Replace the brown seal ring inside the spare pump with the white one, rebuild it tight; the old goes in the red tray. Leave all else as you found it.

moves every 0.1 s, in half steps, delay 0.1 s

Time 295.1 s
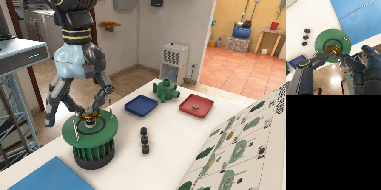C531 R465568350500600500405500467020t500476675i530595676m500519678r470594676e391419389

R498500504499576502500e509500518
R499500502499538502500
R499500502
R499500502500500500500
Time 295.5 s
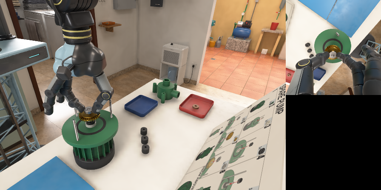C531 R465568351499600500401499511020t500476675i530595676m500519677r470594676e393419392

hold
Rt500505498m500492497
R499500502500498500500t500499500m500499500
Rm500501500
R499500502500498500500
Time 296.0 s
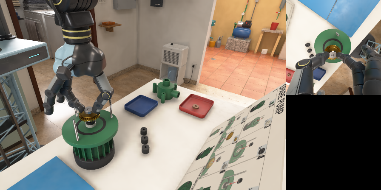C531 R465568351499600500401499511021t500475676i530595676m500519678r470594676e393419392

R499498502500478500500t500499500m500501500
R500494500500442500500m500501500
R499492497500414500500t500496500m500504500
R501496498500406500500
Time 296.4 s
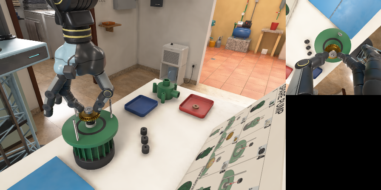C531 R465567351499600500400499492024t500474676i530595676m500521678r470594676e392418392

R501498498500406500500i500511494m500505500r500511494
R500500500502406501500t500499500i500517491r500519489e485502471
R500500500502406501500i500517490r500522487
R501500498500408500500i500515490r500518488
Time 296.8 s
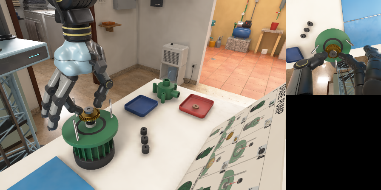C531 R465567351499600499428499430032t500470676i530603672m500526678r470603672e389418387

R502500501501406498500i500513490m500501500r500511492
R500500500503404499500r500508494
R498500499502404501500i500507495r500505496e483504466
R501500498500404500500i500504497
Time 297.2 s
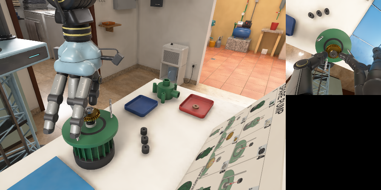C531 R465567351500600499489499401033t500470676i530620660m500527678r470622660e386419382

R502500501500402500500r500501499
R500500500503402499500
R500500500502402501500i500503497
R500500500500402500500e480508462
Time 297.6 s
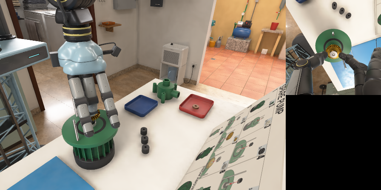C531 R465567351500600499557499418033t500470676i530622660m500527678r470624657e383420375

R501500503500402500500
R500500500502404501500
R500500500502404501500
R500500500503402499500
